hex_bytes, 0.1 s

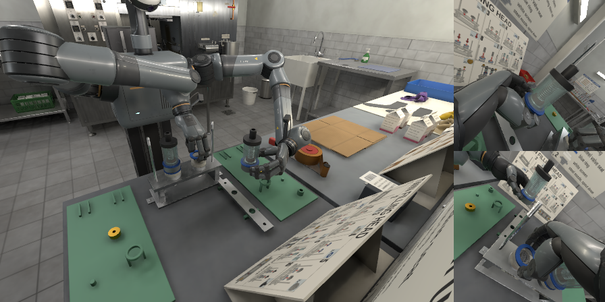R -87 394 590, 0 100 0, 56 -1 -83, 49, tips 17 12 124, 26 78 125, 6 77 125, -13 42 58. L 90 371 500, -97 21 -15, -16 -1 99, 46, tips 16 -14 124, 26 -77 125, 6 -76 124, -14 -43 56. Base. Camera 527, 2 55 84, 100 -4 0

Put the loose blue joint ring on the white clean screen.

7FF805833800800800A44800800800800800800800800800800800800800800800800800800AD4800800800800800800800800800800800800800800800
